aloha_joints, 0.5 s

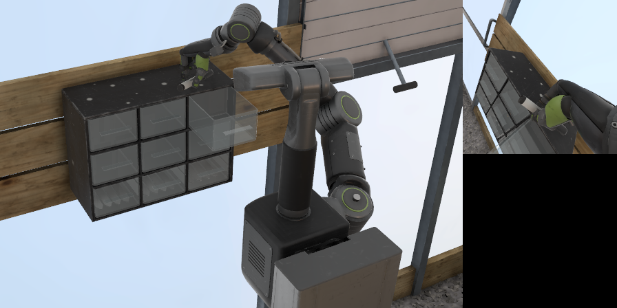R joints 114 31 116 77 -93 -92 29, 519 -12 1347, 5 12 -99, 92 38 10, 4, tips 16 36 113, 19 62 112, 7 50 61, -13 48 56, -26 46 51. Torso joints 840. Camera -936 733 2187, 72 -43 -54, -49 -87 4
[1.996, 0.539, 2.022, 1.342, -1.620, -1.599, 0.499, 0.05, 0.016, 0.036, 0.113, 0.019, 0.062, 0.112, 0.007, 0.050, 0.061, -0.013, 0.048, 0.056, -0.026, 0.046, 0.051, 0.840]

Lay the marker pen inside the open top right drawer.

[1.855, 0.816, 2.182, 1.515, -1.280, -1.539, 0.243, 0.00, 0.020, 0.056, 0.106, 0.022, 0.046, 0.106, 0.007, 0.050, 0.061, -0.013, 0.048, 0.055, -0.025, 0.046, 0.051, 0.839]
